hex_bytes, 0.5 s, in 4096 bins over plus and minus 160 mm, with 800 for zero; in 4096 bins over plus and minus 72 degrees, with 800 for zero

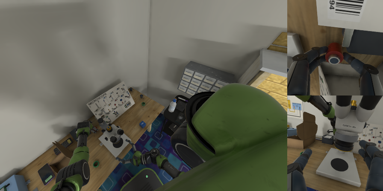R -148 798 204, -89 -5 46, 46 -25 85, 113, tips 0 -66 146, 12 64 146, -12 64 146. L -462 910 410, 13 98 17, -79 -1 62, 32, tips 0 24 145, 12 -24 147, -12 -24 146. Base. Camera 1707, 0 73 68, 100 0 0

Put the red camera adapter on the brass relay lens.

A339C6A2172574596E19B80080080080080080080080080061478431F7D582E799DE28007BC7E08008347DE8008337E7800800800
